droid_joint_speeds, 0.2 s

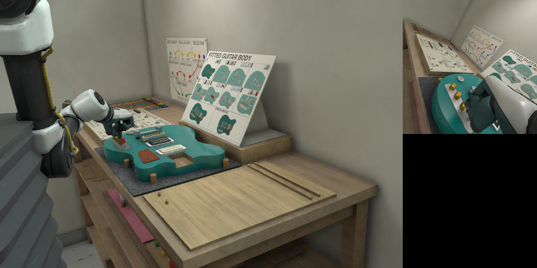R joints 14 -6 82 -36 -46 44, 581 -250 925, 34 -8 -94, 81 -48 34, 0, tips 21 44 80, 17 46 124, 7 43 75, -10 40 66, -23 39 60. Torso joints 457. Base. Camera -605 -383 1272, 95 -11 -30, -14 -99 -7

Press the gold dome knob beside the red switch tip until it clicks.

[0.00, 0.02, -0.14, -0.05, 0.11, 0.11, 1.00, 0.000, 0.000, 0.000, 0.000, 0.000, 0.000, 0.000, 0.000, 0.000, 0.000, 0.000, 0.000, 0.000, 0.000, 0.000, 0.000, 0.000, 0.000, 0.00]
